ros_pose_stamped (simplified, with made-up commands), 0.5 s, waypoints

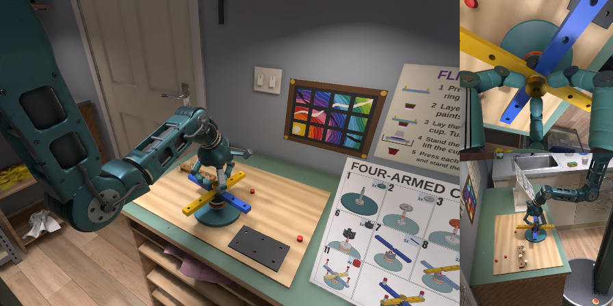R 420 125 102, 0 0 -100, -98 -22 0, 32, tips 0 -24 136, 21 12 137, -21 12 136. Base. Camera 115 -361 547, 51 70 -50, 80 -59 -1
pose: {position: {x: 0.4200, y: 0.1252, z: 0.1015}, orientation: {x: 0.780, y: -0.625, z: 0.001, w: 0.002}}
gripper: {position: 0.0324}
thumb: {thumb_x: 0.0000, thumb_y: -0.0244, thumb_z: 0.1362}
index: {index_x: 0.0214, index_y: 0.0123, index_z: 0.1365}
middle: {middle_x: -0.0211, middle_y: 0.0122, middle_z: 0.1362}
base: {forward: 0.0000, left: 0.0000, turn_left: 0.000}

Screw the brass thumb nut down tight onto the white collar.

pose: {position: {x: 0.4195, y: 0.1248, z: 0.1012}, orientation: {x: 0.643, y: -0.766, z: 0.000, w: 0.002}}
gripper: {position: 0.0223}
thumb: {thumb_x: 0.0000, thumb_y: -0.0210, thumb_z: 0.1363}
index: {index_x: 0.0146, index_y: 0.0083, index_z: 0.1366}
middle: {middle_x: -0.0171, middle_y: 0.0102, middle_z: 0.1362}
